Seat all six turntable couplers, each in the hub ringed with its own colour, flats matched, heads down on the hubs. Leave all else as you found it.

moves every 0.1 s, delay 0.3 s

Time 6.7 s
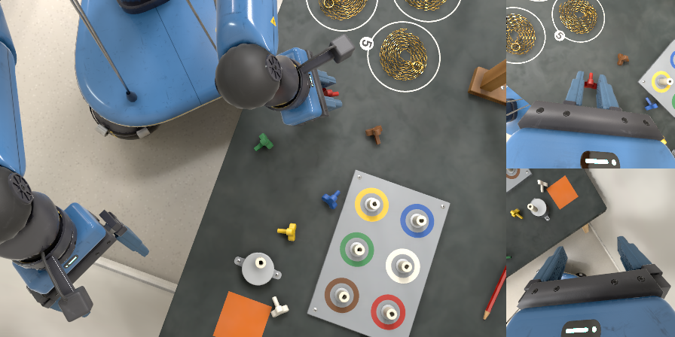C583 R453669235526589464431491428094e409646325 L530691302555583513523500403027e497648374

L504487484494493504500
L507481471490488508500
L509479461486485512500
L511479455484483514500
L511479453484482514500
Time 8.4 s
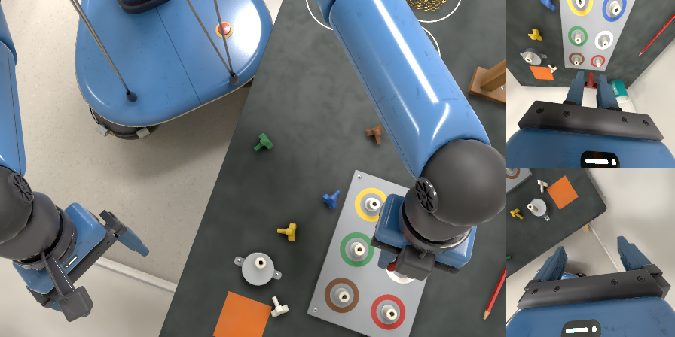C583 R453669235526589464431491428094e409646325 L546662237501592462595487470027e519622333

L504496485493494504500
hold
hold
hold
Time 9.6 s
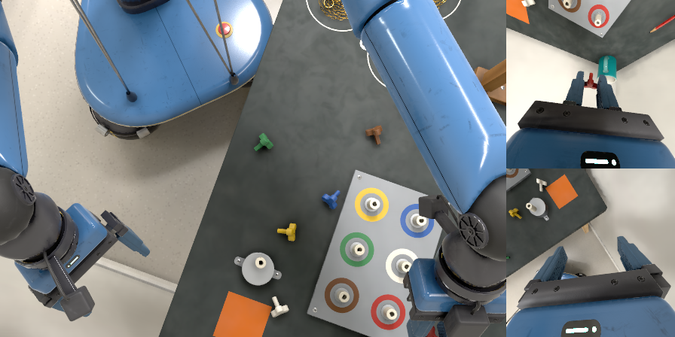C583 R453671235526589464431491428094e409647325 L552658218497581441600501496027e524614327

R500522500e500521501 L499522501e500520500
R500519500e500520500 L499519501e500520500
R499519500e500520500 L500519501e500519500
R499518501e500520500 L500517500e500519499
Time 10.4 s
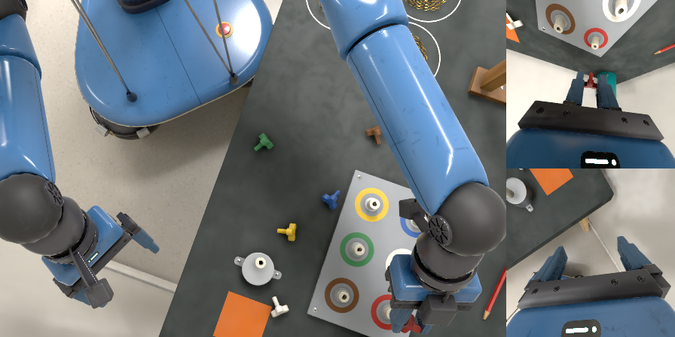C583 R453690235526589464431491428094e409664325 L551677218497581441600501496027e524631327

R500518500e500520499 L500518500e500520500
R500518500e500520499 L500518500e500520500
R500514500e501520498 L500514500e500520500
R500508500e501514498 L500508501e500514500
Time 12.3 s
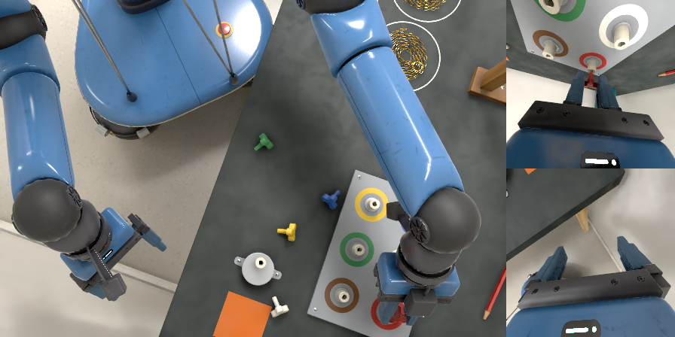C583 R453704235526589464431491428094e409681325 L552691218497581441600501496027e524648327

L500504501500500500490
L500503500500500500490
L500504500500500500490
hold
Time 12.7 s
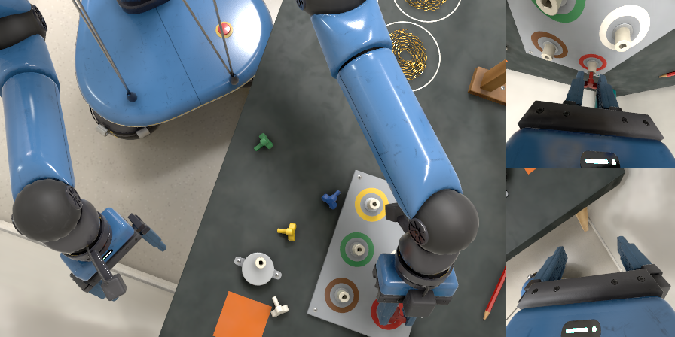C583 R453704235526589464431491428094e409681325 L551692218497581441600501496027e524647327

L500502500
hold
hold
hold
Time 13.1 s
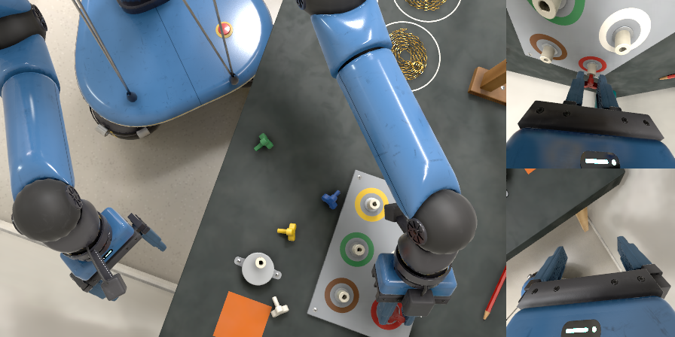C583 R453704235526589464431491428094e409681325 L551693218497581441600501496026e524647327

hold
L500502500
L500504500
L500505500
L500505500
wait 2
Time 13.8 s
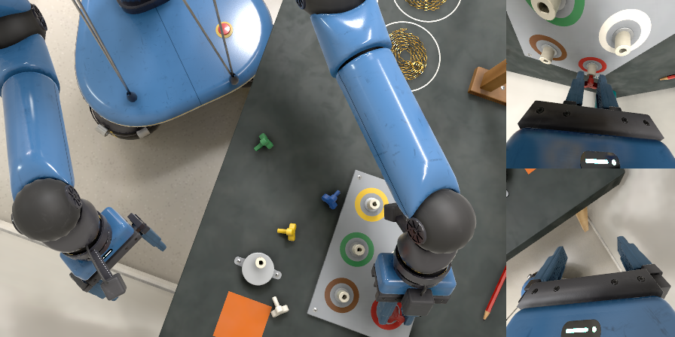C583 R453704235526589464431491428094e409681325 L551694218497580440600501496026e524647327

L500503500500500500510
L500501500500500500509
L500500500
hold
L500499500501500499500
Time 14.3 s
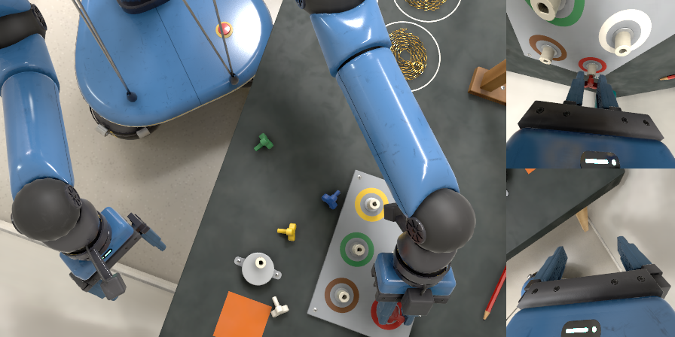C583 R453704235526589464431491428094e409681325 L551694218497580440600500496026e524648327

L500497500502500499500
hold
hold
hold
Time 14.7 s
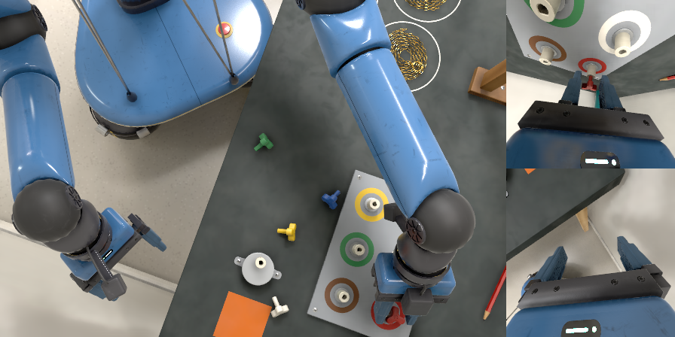C583 R453704235526589464431491428094e409681325 L552694218498581441600500496035e524648327

L500499500500500500465
hold
hold
hold
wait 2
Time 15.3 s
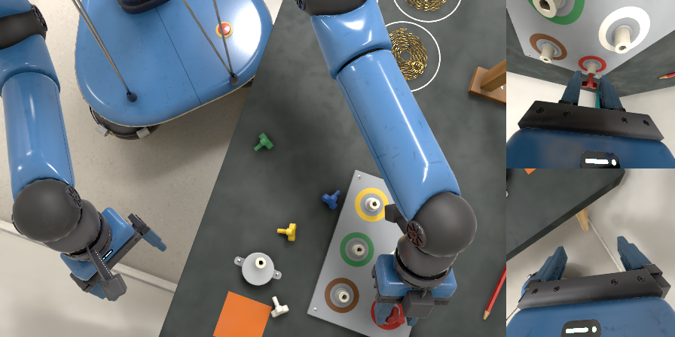C583 R453704235526589464431491428094e409681325 L552693218498581442600500496035e524647326

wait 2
L500503500
L500505500499500500500
L500505501
L500506501
hold
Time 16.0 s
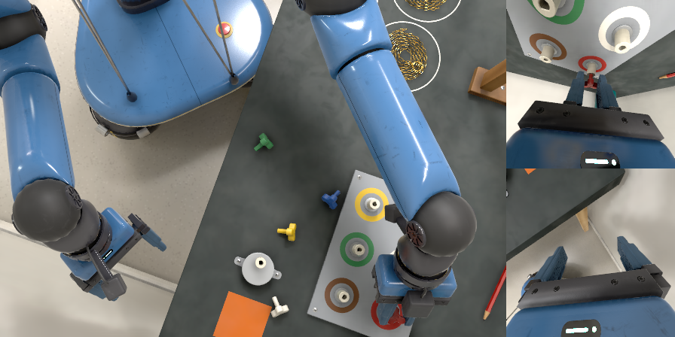C583 R453704235526589464431491428094e409681325 L552693218498581442600500496026e524647326

hold
hold
L499503500
L499506500502500500500
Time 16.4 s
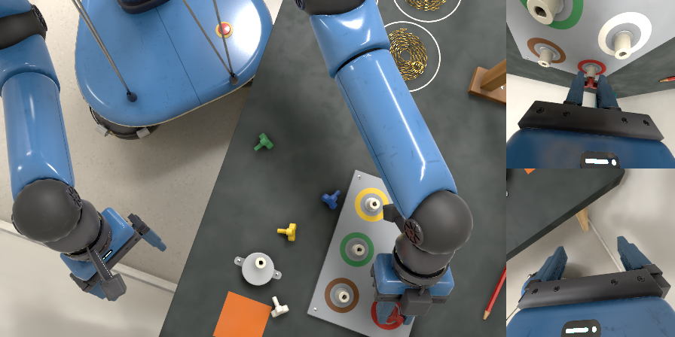C583 R453704235526589464431491428094e409681325 L552695218498581441600500496026e524648327

L500510500
L500512501
L500512501
L500512501
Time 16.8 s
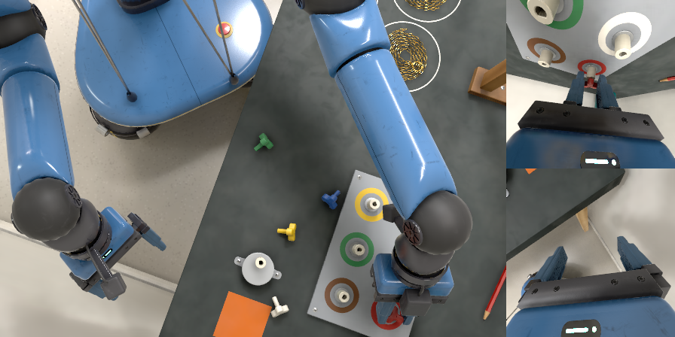C583 R453704235526589464431491428094e409681325 L552695218498581441600499496026e524647326

hold
hold
L500508500
hold
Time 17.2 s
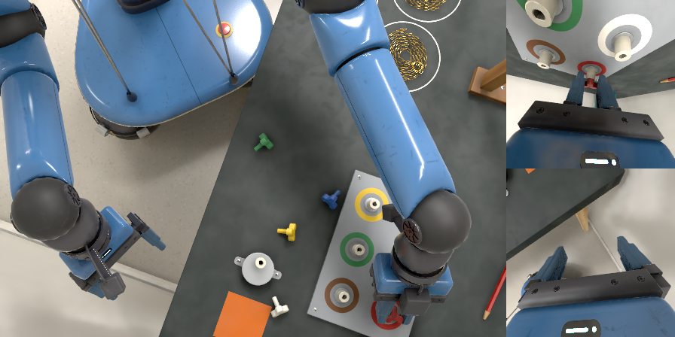C583 R452704235526589464431491428094e409681325 L552696218498580440600499496026e524647327

L500507500
L500509500
L500510500
hold
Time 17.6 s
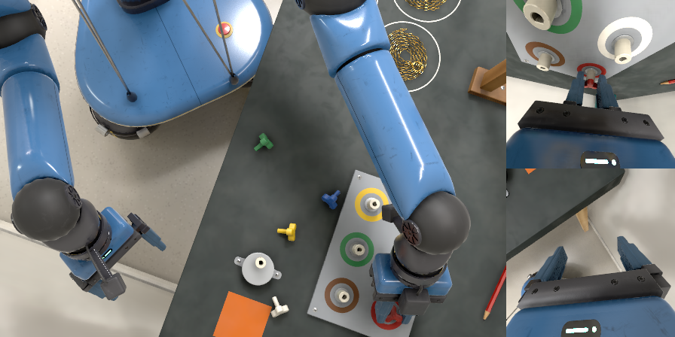C583 R453704235526589464431491428094e409681325 L552697218498581441600500496026e524647326

hold
L500505501
L500500501
hold
R500499500 L499499500501500500515
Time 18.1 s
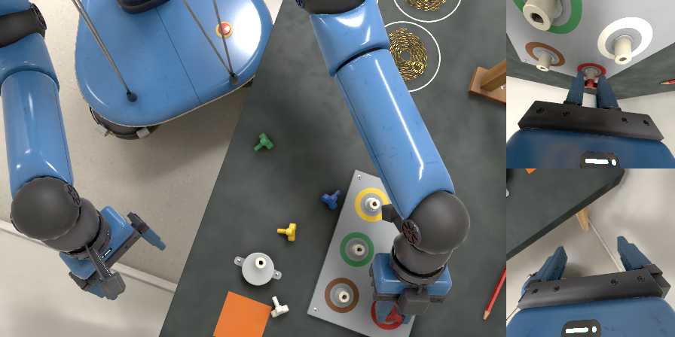C583 R453704235526589463431491428094e409681325 L552697218498581441600499496026e524647326

hold
hold
L500499500
hold
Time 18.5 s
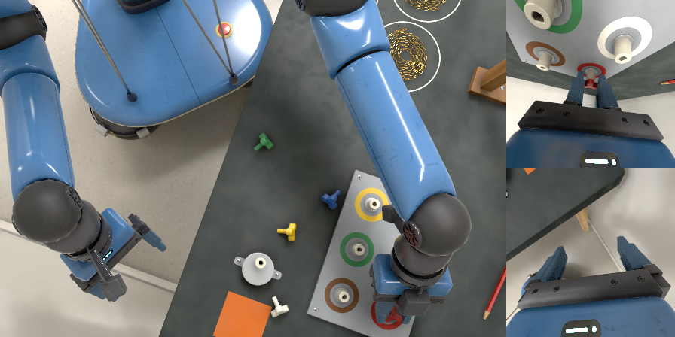C583 R453704235526589464431491428094e409681325 L552697218498581442600500496026e524647326

hold
L500499501
L500496501
L500491501
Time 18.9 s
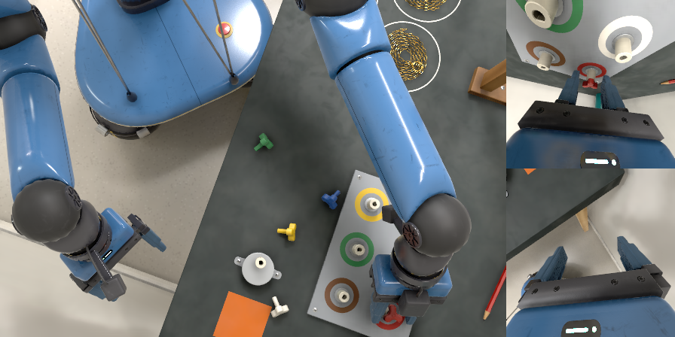C583 R453704235526589464431491428094e409681325 L551697217498582442600500496041e524646326

L500483503
L500477505
L500478505
L500484504
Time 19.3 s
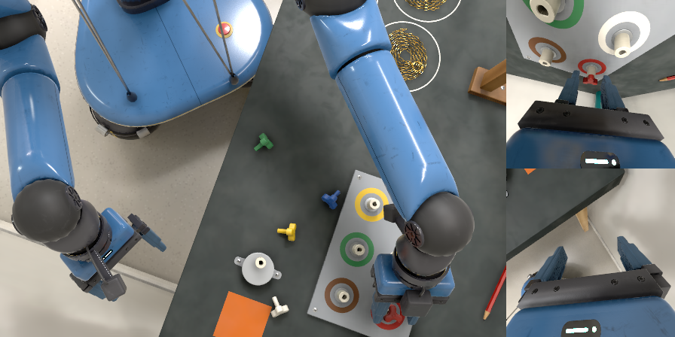C583 R453704235526589464431491428094e409681325 L551694218498582442600500496041e524647326

L500492502
hold
hold
hold
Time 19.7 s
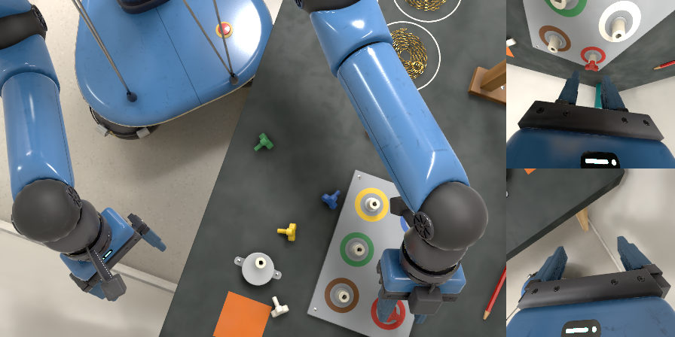C583 R453704235526589464431491428094e409681325 L552686220498581442600500496041e524648328

L496495504503496503500
L491492508507491506500
L484493513512484510500
L479496518517479514500
L476499520519476516500
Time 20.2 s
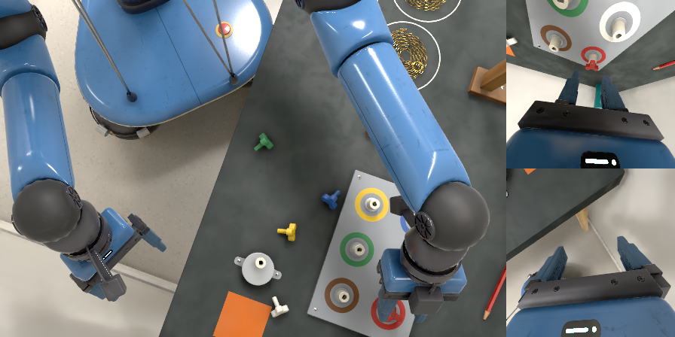C583 R453704235526589464431491428094e409681325 L551685220498583444600502498041e523648327

L475501521519475517500
L475502521520476517500
L474503521520476517500
L473504521519476516500
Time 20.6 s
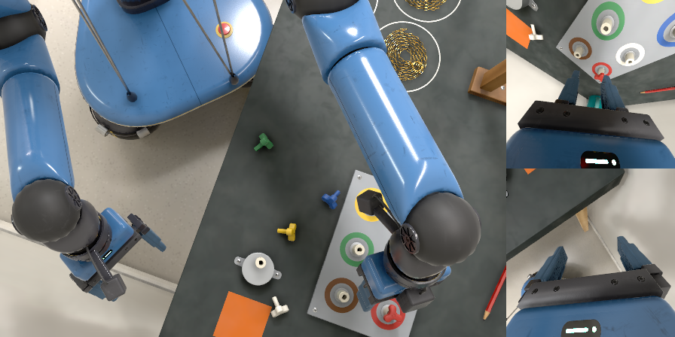C583 R453704235526589464431491428094e409681325 L542683227495592462594518529041e521645324

L473505521519476516500
L473504520520476517500
L474505519520476517500
L474507519519476516500
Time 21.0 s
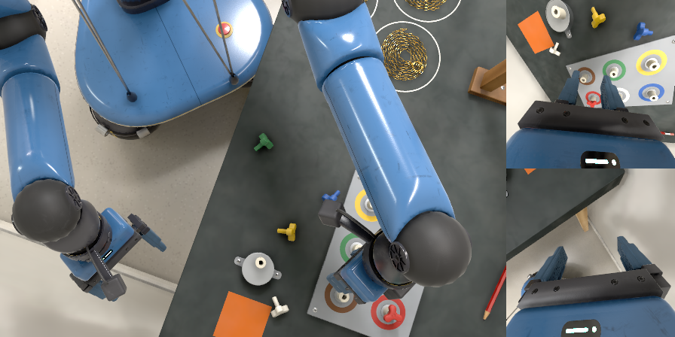C583 R453704235526589464431491428094e409681325 L531684236480597485570524567041e520641321

L474508518518477516500
L479509515515481513500
L485509510511486509500
L491507506506492506500
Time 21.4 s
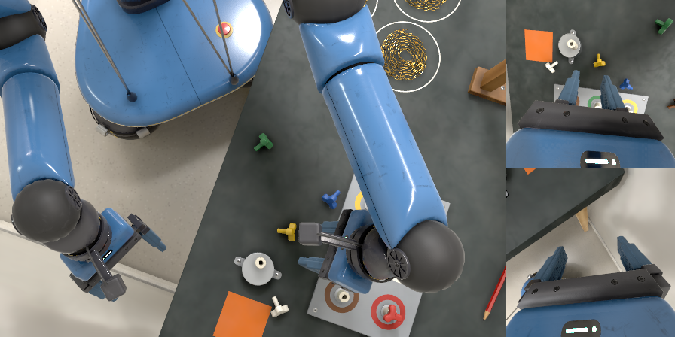C583 R453704235526589464431491428094e409681325 L519687245459591502535514593041e520639320

L495506503503496503500
hold
hold
L500500500
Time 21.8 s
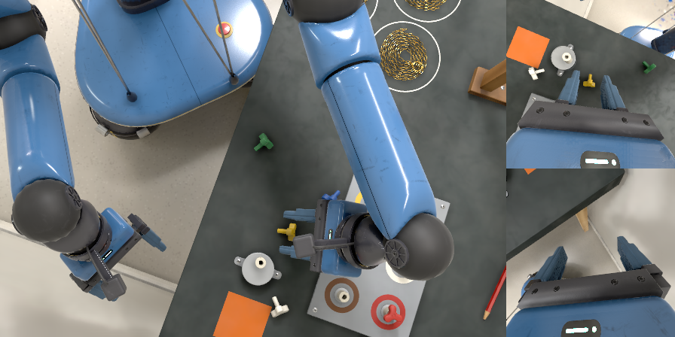C583 R453704235526589464431491428094e409681325 L512691249445583506513501599041e520642322

hold
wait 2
L500504500
L500508500
L501513500
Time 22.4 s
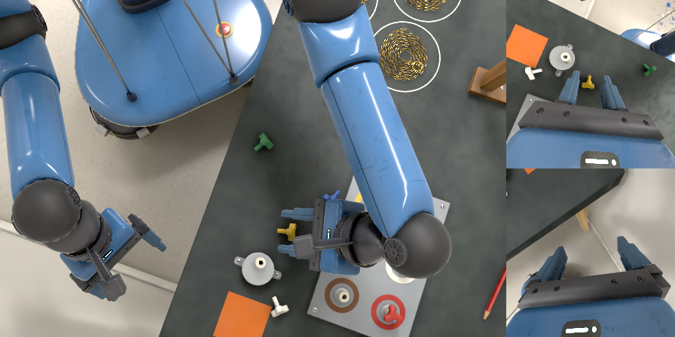C583 R453704235526589464431491428094e409681325 L512692250444583506511500599041e520643322

L501517500
L500514500
L500509500
L500504500500500500500
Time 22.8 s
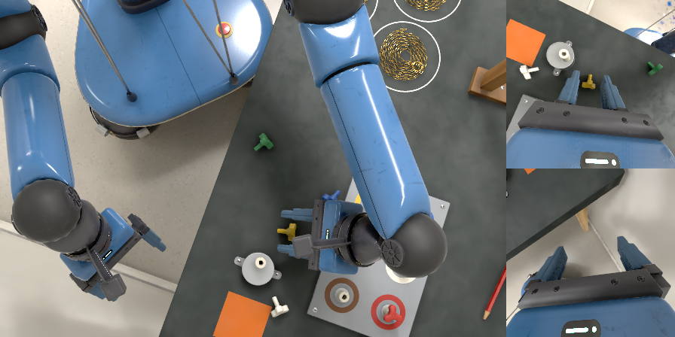C583 R453704235526589464431491428094e409681325 L512696249444583506511500599041e520642322

hold
L500500500
L500500500500500500483
hold
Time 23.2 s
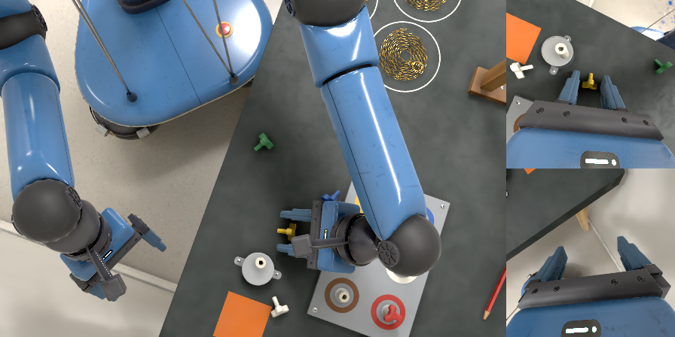C583 R453704235526589464431491428094e409681325 L512700250444582507511500599041e521641321

hold
hold
hold
hold
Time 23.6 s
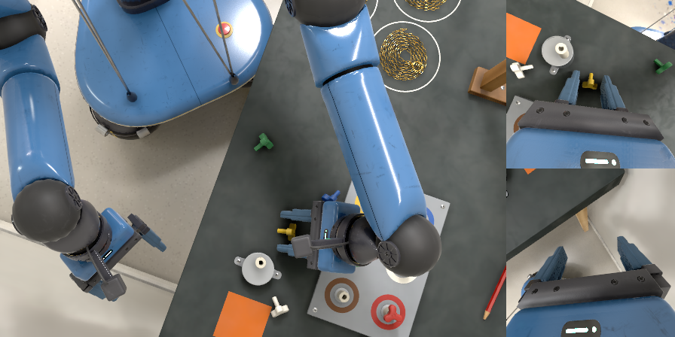C583 R453704235526589464431491428094e409681325 L512700249444582507511500599041e521641321

L500499500
L500495500
L500490500
L500485501
L500482501
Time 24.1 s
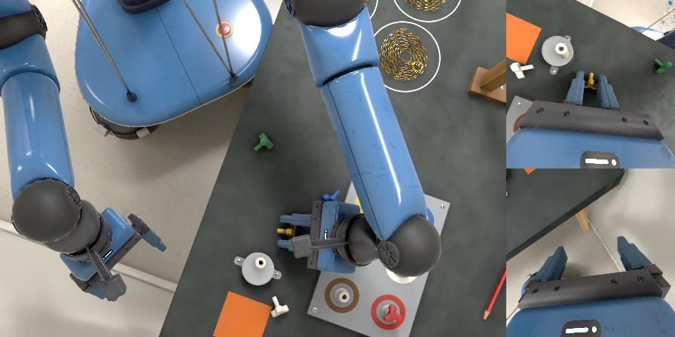C583 R453704235526589464431491428094e409681325 L512700249444582507511500599027e521641321

L500484501
L500489500
L500495500
hold
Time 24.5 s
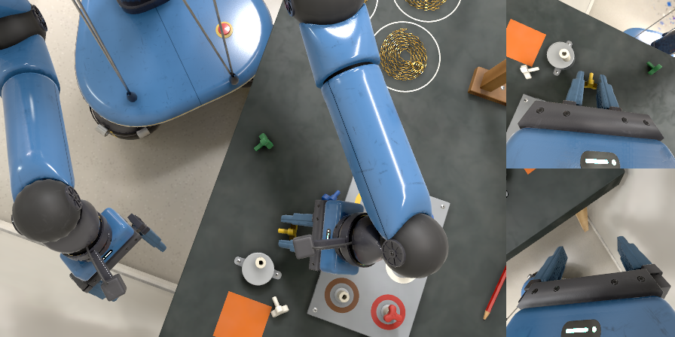C583 R453704235526589464431491428094e409681325 L512694249444583506511500599027e520642322

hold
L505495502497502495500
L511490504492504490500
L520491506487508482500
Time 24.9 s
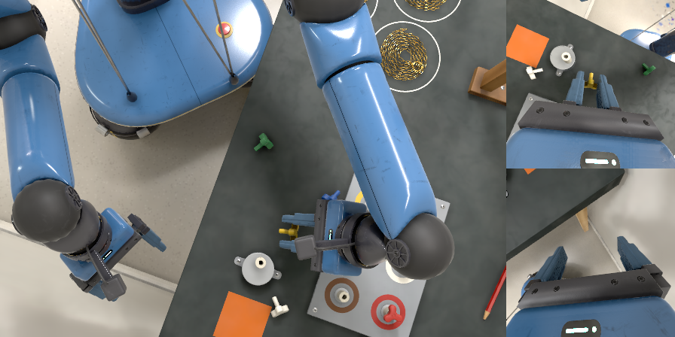C583 R453704235526589464431491428094e409681325 L512691249444583506511500599027e521642322

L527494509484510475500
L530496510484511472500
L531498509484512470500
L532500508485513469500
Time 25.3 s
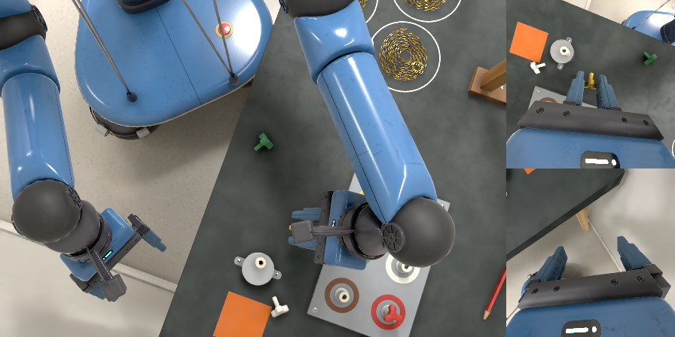C583 R453704235526589464431491428094e409681325 L517688251458591500519509598027e518649326

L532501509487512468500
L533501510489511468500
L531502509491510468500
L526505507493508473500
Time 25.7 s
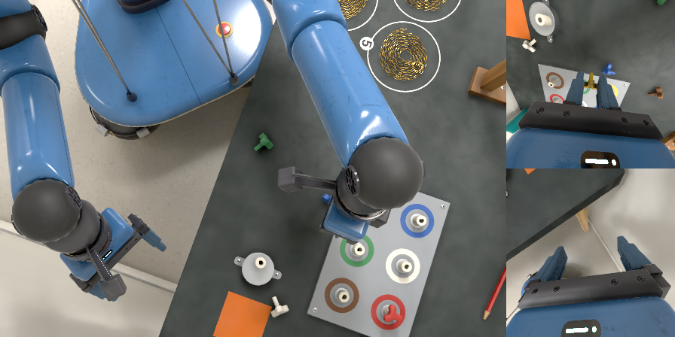C583 R453704235526589464431491428094e409681325 L531687255498598480542519589027e512662337

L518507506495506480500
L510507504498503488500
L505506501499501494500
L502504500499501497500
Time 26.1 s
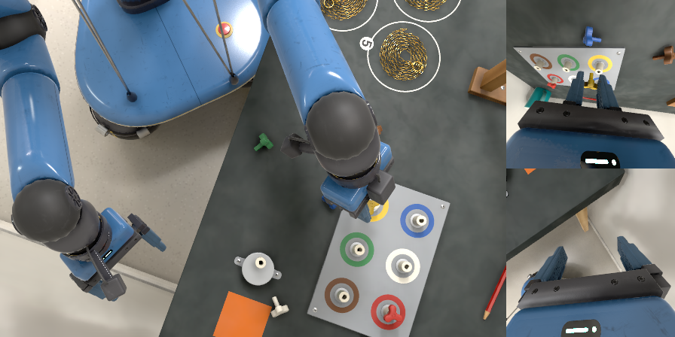C583 R453704235526589464431491428094e409681325 L543688259536586465560507579027e507672350

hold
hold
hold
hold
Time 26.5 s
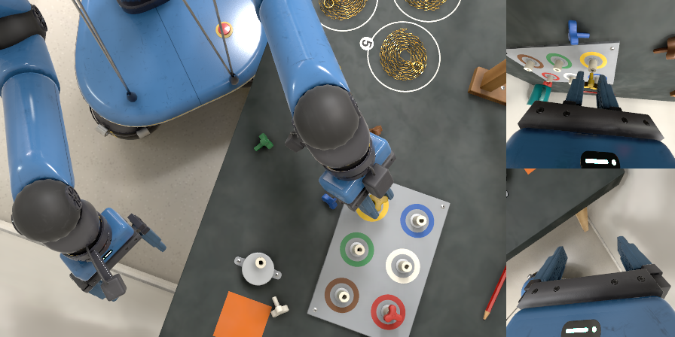C583 R453704235526589464431491428094e409681325 L546691260545580461564502577027e505675355

L501502499
L502504498500500499500
L502504499
L501503500
L500502500
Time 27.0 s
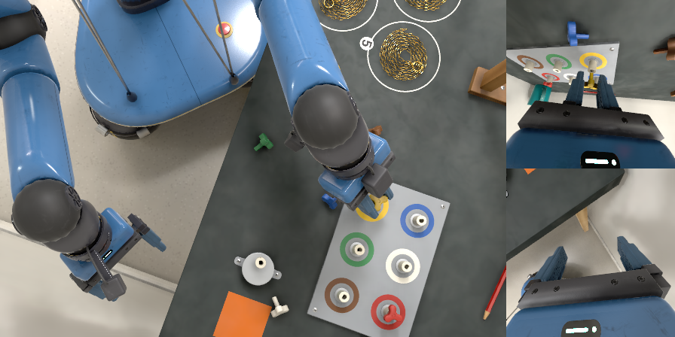C583 R453704235526589464431491428094e409681325 L547691260545580461564502577027e505675355

L500502500500500500490
L500503500500500500490
L500504500500500500490
hold
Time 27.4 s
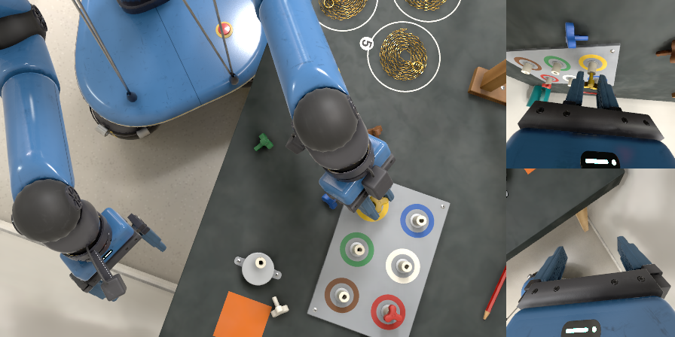C583 R453704235526589464431491428094e409681325 L547693259546580461564501577027e505675355

hold
hold
hold
hold
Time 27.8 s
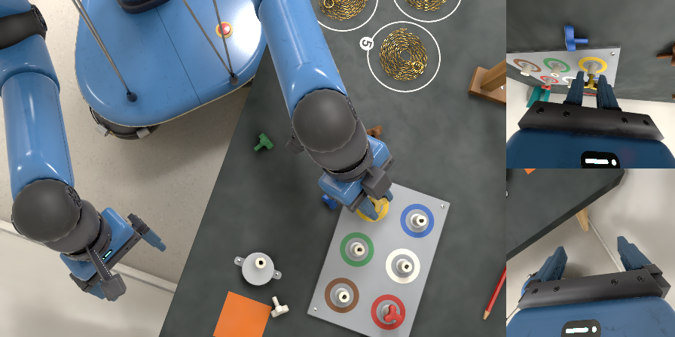C583 R453704235526589464431491428094e409681325 L547694259546580461564501577026e505675355

L500502501
L500504501
L500505500
L500505500
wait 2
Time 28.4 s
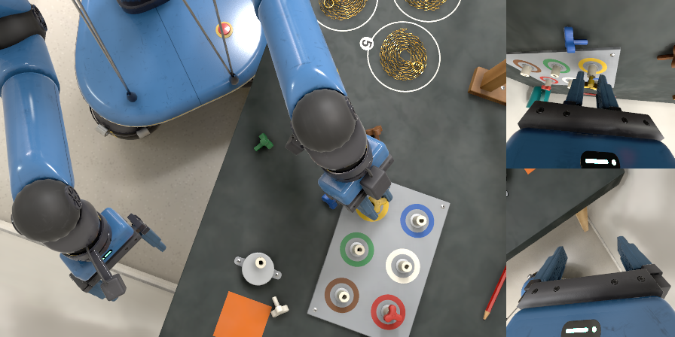C583 R453704235526589464431491428094e409681325 L547694259546580461564501577026e505676356

L500504501501500501500
L500507501501500502500
L500509501
L500511501
hold
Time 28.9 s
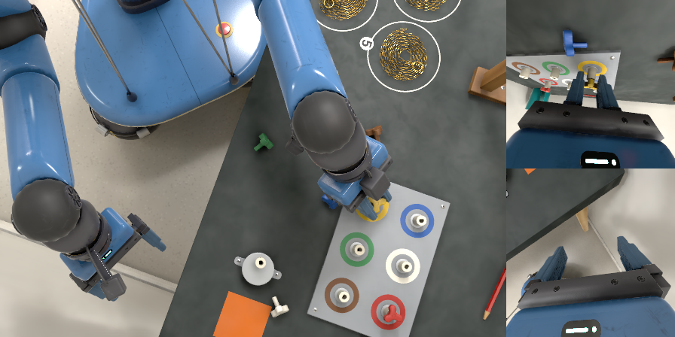C583 R453704235526589464431491428094e409681325 L547696259546580461564501577026e505676356

hold
L500503501
L500500501
L500499501
L500499501501500500515
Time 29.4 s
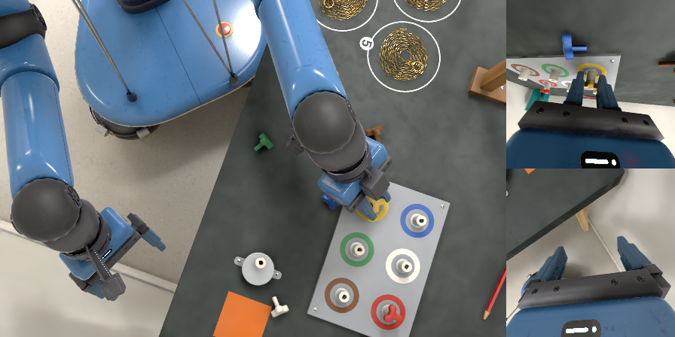C583 R453704235526589464431491428094e409681325 L547697259545580461564502577026e505676356

hold
hold
hold
hold
